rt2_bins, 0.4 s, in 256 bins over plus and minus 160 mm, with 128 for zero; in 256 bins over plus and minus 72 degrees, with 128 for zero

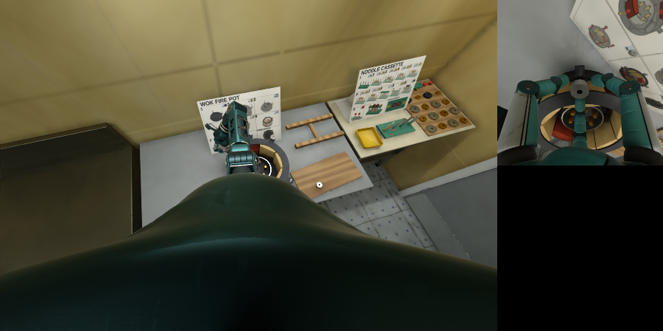R 535 98 135, 0 0 -100, 47 -88 0, 42, tips 0 -30 153, 25 15 152, -25 14 152. Base. Camera 90 -1 911, 41 -1 -91, -2 -100 0

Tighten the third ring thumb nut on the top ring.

0 128 128 129 128 128 93 238 128 137 127 120 123 128 136 123 127 128 128 128
